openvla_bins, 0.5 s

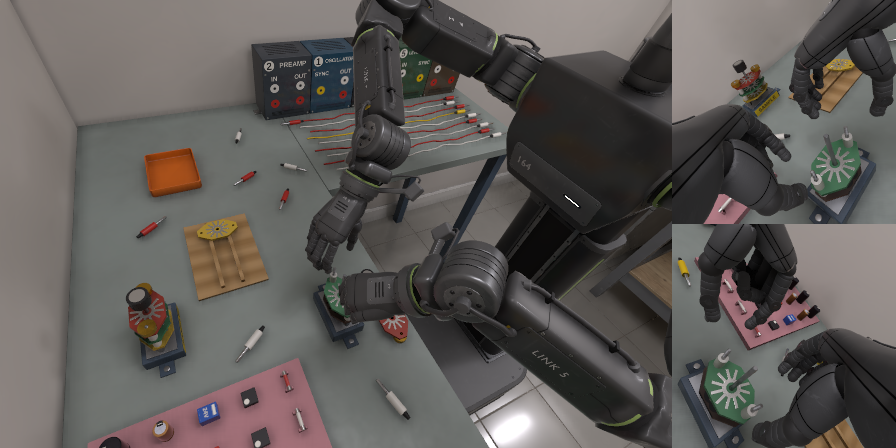R 4 55 591, -7 69 72, -65 52 -56, 51, tips 13 7 105, 17 70 105, 3 71 105, -11 71 102, -22 69 93. L 38 116 539, -9 41 91, 100 8 6, 15, tips 13 -20 104, 13 -59 106, 5 -36 63, -8 -34 56, -17 -33 50. Base. Camera 619, 9 -67 -73

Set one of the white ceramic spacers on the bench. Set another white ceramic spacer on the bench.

125 148 150 129 127 127 93 128 132 128 128 124 128 128 123 128 128 123 128 128 124 128 120 140 156 128 127 126 46 128 128 128 128 128 128 128 128 128 128 128 128 128 128 128 128 128 128
